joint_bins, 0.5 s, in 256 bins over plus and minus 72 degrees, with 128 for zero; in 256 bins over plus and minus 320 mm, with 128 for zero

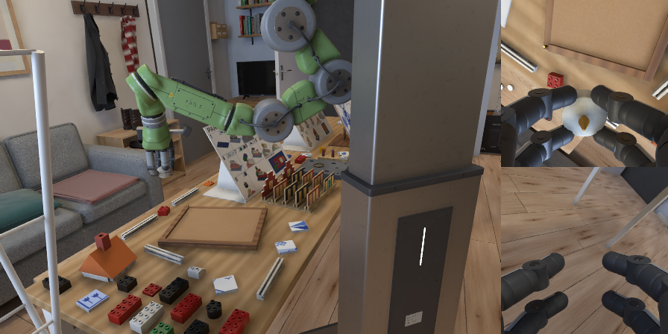R joints 80 -33 45 21 114 -66 -73, 322 -363 637, 88 -22 -42, 5 -84 55, 29, tips 18 -23 147, 18 22 147, -18 22 147, -18 -22 147. L joints 77 -40 89 67 80 -147 -25, 240 515 972, 33 -3 -94, -91 26 -33, 10, tips 19 12 145, 18 -14 145, -18 -16 146, -18 15 146. Torso joints 730. Base. Camera -684 506 1278, 91 -24 -34, -28 -96 -7

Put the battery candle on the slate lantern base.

128 128 128 128 128 128 128 60 128 128 128 128 128 128 128 128 128 128 128 128 91 141 133 124 135 124 112 0 128 128 128 128 128 128 128 128 128 128 128 128 128 128 128 128
